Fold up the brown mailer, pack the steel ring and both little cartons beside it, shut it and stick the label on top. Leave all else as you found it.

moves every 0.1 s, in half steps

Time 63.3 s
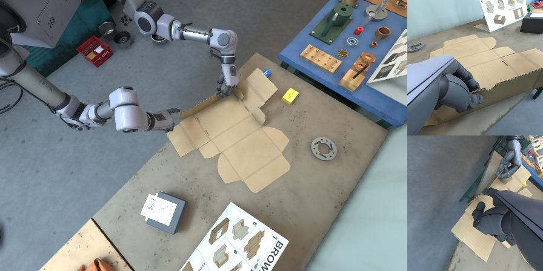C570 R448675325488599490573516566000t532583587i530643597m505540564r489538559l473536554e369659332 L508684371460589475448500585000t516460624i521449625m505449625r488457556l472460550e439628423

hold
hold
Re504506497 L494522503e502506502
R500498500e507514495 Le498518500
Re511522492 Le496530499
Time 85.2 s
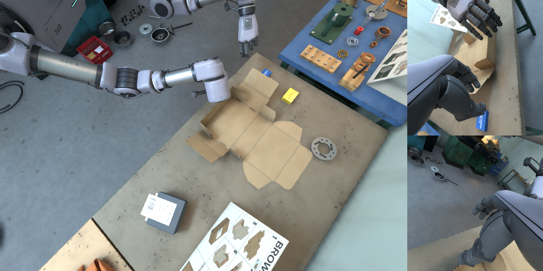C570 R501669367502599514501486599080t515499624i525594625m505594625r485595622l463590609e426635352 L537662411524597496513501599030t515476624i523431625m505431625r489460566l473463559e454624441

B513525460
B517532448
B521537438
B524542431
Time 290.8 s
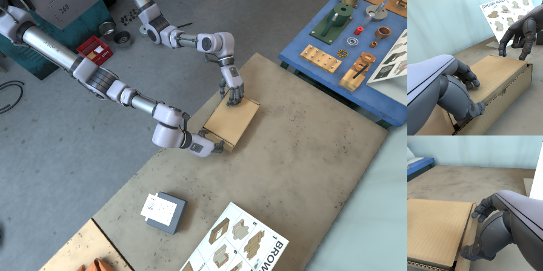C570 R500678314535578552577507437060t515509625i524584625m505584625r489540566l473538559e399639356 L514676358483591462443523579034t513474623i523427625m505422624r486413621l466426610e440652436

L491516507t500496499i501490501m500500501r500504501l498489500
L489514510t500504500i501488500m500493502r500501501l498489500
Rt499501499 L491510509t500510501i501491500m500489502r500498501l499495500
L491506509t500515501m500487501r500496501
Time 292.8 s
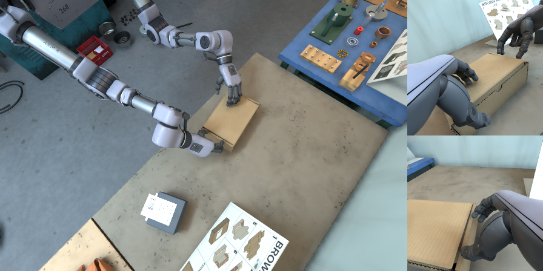C570 R500678314536578551577507437060t515510625i524584625m505584625r489540566l473538559e399639356 L512676360481591463442520579070t515496624i524411626m505410625r485405621l463412610e439653437

Rt499499500 L494526503500498502500r500502501
L495528505
Rt499499500
hold
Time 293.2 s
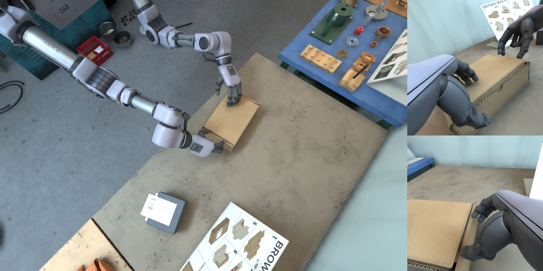C570 R500678314536578552577507437060t515509625i524584625m505584625r489540566l473538559e399639356 L512676360484591461442524578070t515496624i524411626m505410625r485405621l463412610e438654438

Lr500503502
Lm500501501
Rt499499499 Lr500504502
Lm500502501
hold
Lr500505501
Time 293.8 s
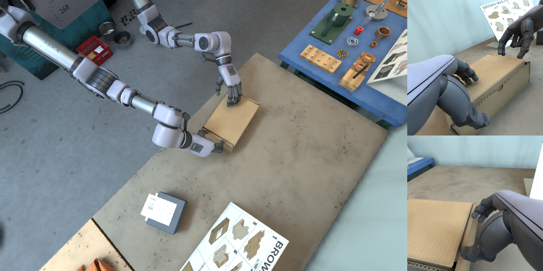C570 R500678314536578551577507437060t515509624i524584625m505584625r489540566l473538559e399639356 L512676360485591461442524578070t515496624i524411626m505410625r485405622l463412610e438654438

R497506504 Lm500502500
hold
L493520505m500502500
L495508505505500505500r501505502
L496496503503500504500
Rt498500500 L500486502500500502500r501506501
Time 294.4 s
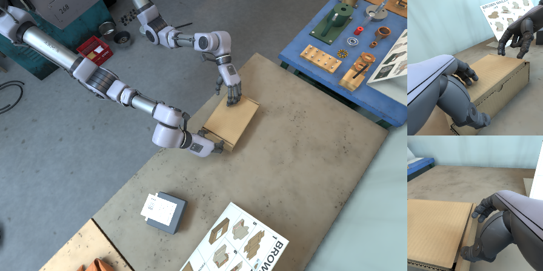C570 R500678314536578552577507437060t515509624i524584625m505584625r489540566l473538559e399640356 L512676360485591461442524578069t515496624i524411626m505412625r485407623l463412610e438654438

Rt498500501 L497482494494500499500m500499500
Rt498499501 L488486485483500496500r500499499
R499508504 L477496479473500494500
L475500479471500494500r500498499
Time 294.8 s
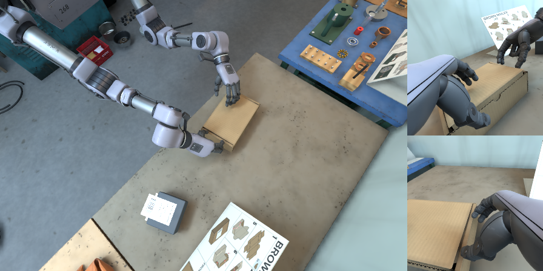C570 R500678314536578552577507437060t515509625i524584625m505584625r489540566l473538559e400639356 L510673358487587453443532576069t515496624i524411626m505411625r485410623l463412610e434656439

R499510506 L477500477471502492500r500500499
L482502474472504490500r500502500
R499512508 L486504472472504490500
L486504472472506490500r500501500
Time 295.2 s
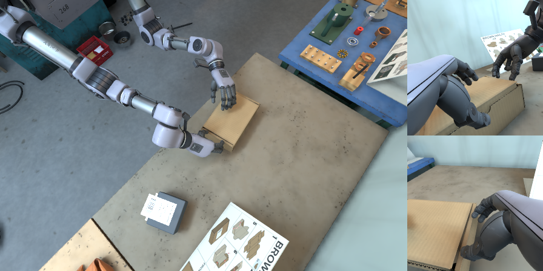C570 R500678314535578552577507437060t515509625i524584625m505584625r489540566l473538559e400639356 L506672350492575434449554567070t515496624i524411626m505411625r485410622l463412610e430659441

R499512508 L489504477479504491500
hold
L498502500
Rt498499499
hold
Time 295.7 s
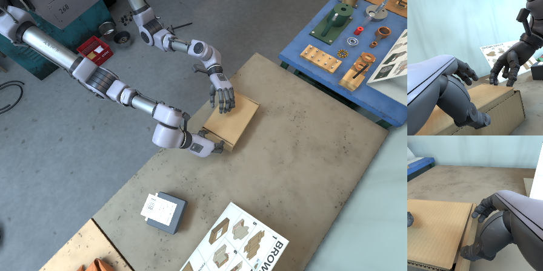C570 R500678314535578552577507437060t515509625i524584625m505584625r489540566l473538559e400639356 L505672346494568427452562562070t515496624i524411626m505411625r485411622l463412610e430659441

hold
hold
Rt498500500
L499500504
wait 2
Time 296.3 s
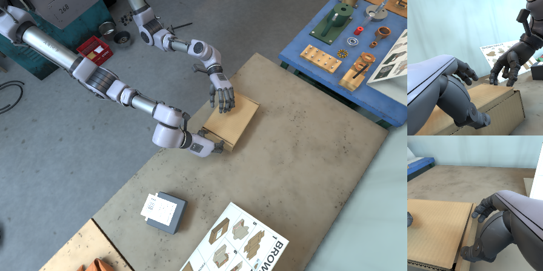C570 R500678314535578552577507437060t515509624i524584625m505584625r489540566l473538559e400639356 L504672347494568427452562562070t515496624i524411626m505411625r485411622l463412610e430659442

Rt497500501 L500502502
hold
L504502499
L508502497498500500500
L510502497
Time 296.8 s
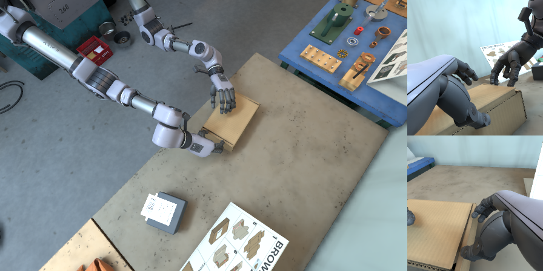C570 R500678314535578552577507437060t515509625i524584625m505584625r489540566l473538559e400639356 L506673346494568427452562562070t515496624i524411626m505411625r485411622l463412610e431659441

L510502497
L508502497
L508502497500502500500
L508502497
